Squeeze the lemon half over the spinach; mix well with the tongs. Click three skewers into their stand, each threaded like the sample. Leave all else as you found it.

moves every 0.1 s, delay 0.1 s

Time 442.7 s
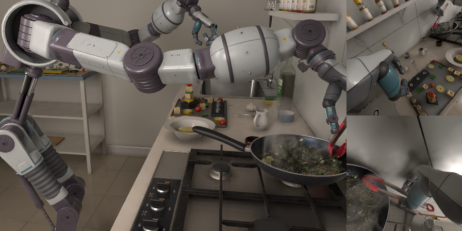C519 R609577441483585450595500467022t522533653i528576654m507574652e481548488 L540549653492598485411500545008t524462633i526422635m509446593e448553739

R471511498498499501500
R464503498497500501500e466520461
R464496500497500501500e469511466
R474483501t503534488i499479492m500489496
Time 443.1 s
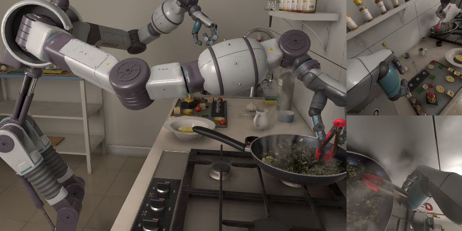C519 R599581441483583447595499469022t522534653i530578654m506576653e472556477 L540549653492599485410500545008t524462633i526422635m509446593e448553739

R489474505501500501500
R506482517505501500500
R518497531509501498500
R514509538510500497500
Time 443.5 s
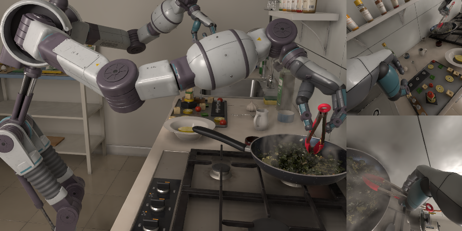C519 R594573444483584448595499469022t523534653i528578654m506575653e468555473 L539548653492599485410500545008t524462633i526422635m509446593e448553739

R503515536509500497500
R496518521
R494517503501500500500
R490512488497500502500
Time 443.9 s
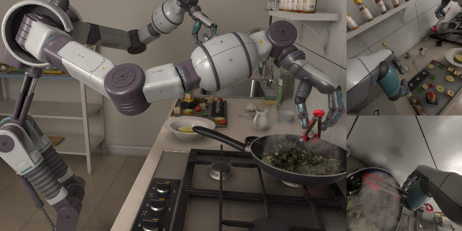C519 R597580458486590458595500468022t523534653i528578654m506575653e469560476 L540549653492599485410500545008t524462633i526422635m509446593e448553739

R485506480495500502500
R483499477494500502500
R482493477494500502500t501534488m501489495e486494482
R486482486495500502500
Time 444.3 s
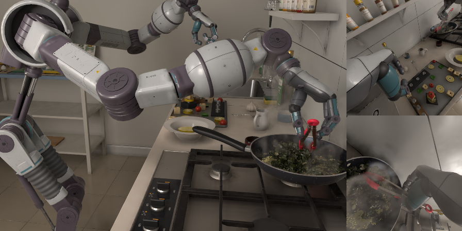C519 R591582450484586452595500468022t523534653i528578654m506575653e463560469 L540549653492598485410500545008t524462633i526422635m509446593e448553739

R490473494498501501500
R490479498503506498500
R488492498506510495500t500530489i501481493
R492500498504508496500t501534488i501479492
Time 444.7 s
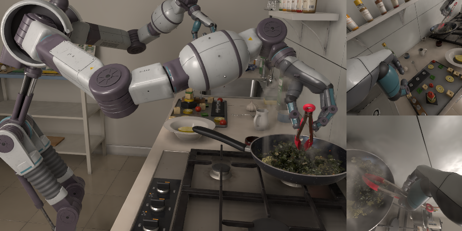C519 R586573447483586451594499465022t523534653i528578654m507575653e462557467 L540548653492599485410500545008t524462633i526422635m509446593e448553739

hold
Rm500488495
hold
hold
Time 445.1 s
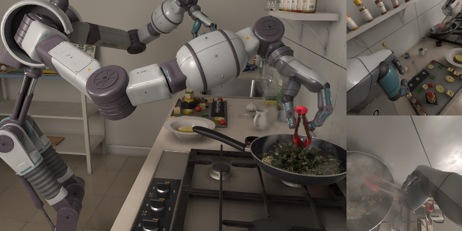C519 R584574446483588456591497459022t523534653i530578654m507575653e461558466 L540549653492599485410500545008t524462633i526422635m509446593e448553739

hold
hold
hold
hold
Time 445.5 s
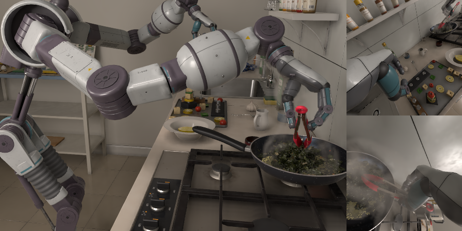C519 R584574446483588455591497459022t523534653i530578654m507575653e461558466 L540549653492599485410500545008t524462633i526422635m509446593e448553739

hold
hold
hold
hold
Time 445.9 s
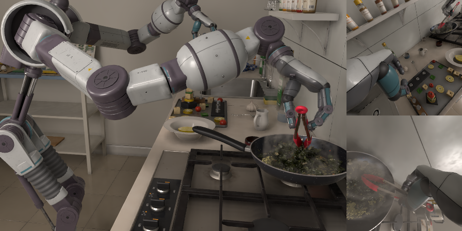C519 R584574446483588455591497459022t523534653i530578654m507575653e461558466 L540549653492599485410500545008t524462633i526422635m509446593e448553739

hold
hold
hold
hold
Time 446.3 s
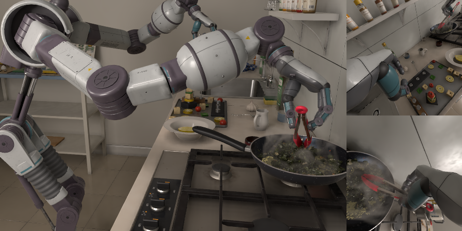C519 R584574446483588455591497459022t523534653i530578654m507575653e461558466 L540549653492599485410500545008t524462633i526422635m509446593e448553739

hold
hold
hold
hold
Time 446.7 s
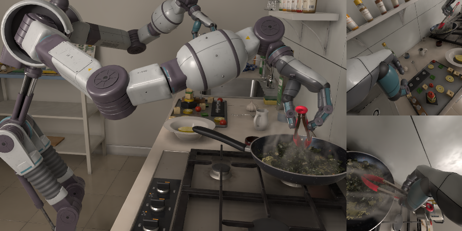C519 R584574446483588455591497459022t523534653i530578654m507575653e461558466 L540549653492599485410500545008t524462633i526422635m509446593e448553739

Rm500487494
hold
hold
hold
